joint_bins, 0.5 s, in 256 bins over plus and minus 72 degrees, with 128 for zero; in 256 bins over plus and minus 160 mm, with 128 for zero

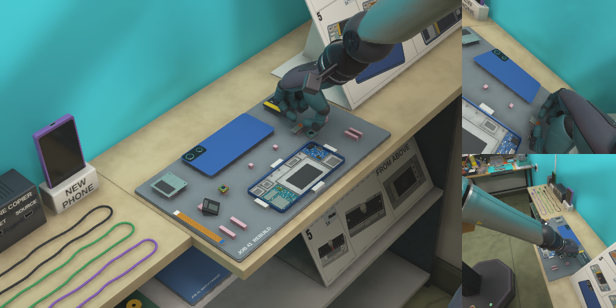R joints 43 75 32 76 -33 6 -18, 659 -171 24, 1 0 -100, 99 15 1, 5, tips 17 32 106, 18 60 107, 6 44 73, -10 40 65, -21 39 59. Torso joints 832. Camera -85 541 834, 61 -46 -64, -64 -76 -6

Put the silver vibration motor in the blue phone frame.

125 129 126 127 129 127 130 13 128 128 128 128 129 128 128 128 128 128 128 129 128 128 129 128
